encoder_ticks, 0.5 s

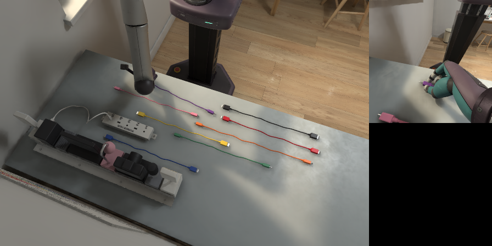R joints 19 69 18 91 135 -74 43, 392 -161 794, -4 -54 -84, -100 8 0, 0, tips 17 35 125, 17 57 125, 6 44 72, -9 40 64, -22 39 57. Torso joints 733. Base. Camera 969 316 1797, -39 -17 -90, -37 93 -1
2268,2832,2248,3078,3585,1205,2539,0,17,35,125,17,57,125,6,44,72,-9,40,64,-22,39,57,733,0,0,2048

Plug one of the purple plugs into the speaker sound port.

2268,2833,2248,3078,3585,1205,2538,0,17,52,119,19,41,119,7,44,66,-10,40,58,-21,40,53,733,0,0,2048
